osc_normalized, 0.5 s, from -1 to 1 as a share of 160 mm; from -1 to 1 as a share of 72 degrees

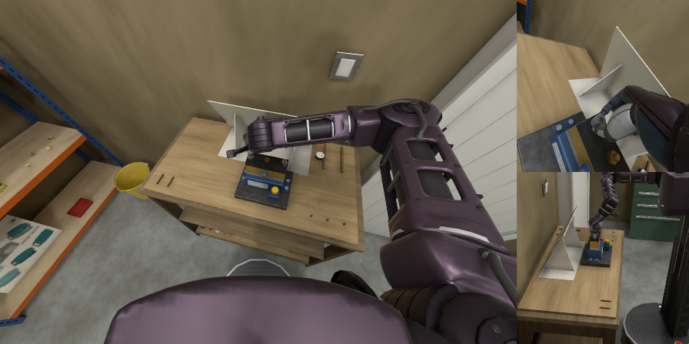R 487 26 197, 0 0 -100, 97 25 0, 5, tips 13 29 104, 13 54 105, 6 38 53, -8 35 47, -18 35 43. Base. Head 0 57. Camera 122 -2 654, 54 0 -84, 0 -100 0

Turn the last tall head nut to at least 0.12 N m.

[0.008, 0.006, -0.004, 0.004, -0.003, -0.845, 1.00, 0.002, -0.014, 0.012, 0.000, 0.017, 0.008, 0.000, 0.000, 0.000, 0.000, 0.000, 0.000, 0.000, 0.000, 0.000, 0.000, 0.000, 0.000, 0.000, 0.000]
